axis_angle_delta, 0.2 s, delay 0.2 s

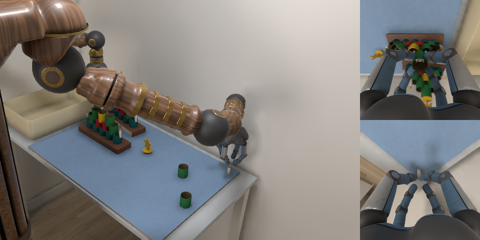R 789 -402 95, 8 -3 -100, 100 3 8, 28, tips 0 -24 179, 24 0 179, 0 24 179, -24 0 179. L 575 233 236, 0 0 -100, -71 71 0, 41, tips 0 30 178, 31 0 178, 0 -31 178, -30 0 177. Base. Camera -380 -985 1021, 69 52 -50, 63 -77 7

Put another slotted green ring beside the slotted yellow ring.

right position: 0.0 0.0 0.0; gripper: 2.8; thumb: 0.0 0.0 0.0; index: 0.0 0.0 0.0; middle: 0.0 0.0 0.0; ring: 0.0 0.0 0.0
left position: 0.1 0.1 -0.8; rotation: -0.60 -0.50 -0.62 0.3; gripper: 2.7; thumb: 0.0 -0.3 -0.1; index: -0.5 0.0 -0.2; middle: 0.0 0.4 -0.2; ring: 0.4 0.0 -0.2
base: 0.0 0.0 0.0
